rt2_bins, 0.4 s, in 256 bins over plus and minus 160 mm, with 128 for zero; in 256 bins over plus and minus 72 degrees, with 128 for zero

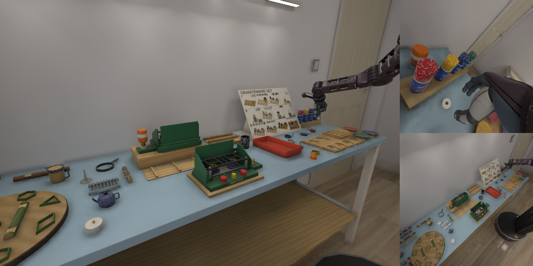R 369 -606 95, 0 0 -100, -17 -98 0, 39, tips 12 14 104, 20 65 106, 5 65 105, -8 34 55, -18 32 50. Base. Camera 280 829 355, 55 -78 -29, -82 -57 -1

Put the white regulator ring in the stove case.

0 128 128 128 128 128 128 133 128 128 128 128 128 128 128 128 128 128 128 128 128 128 128 127 124 128
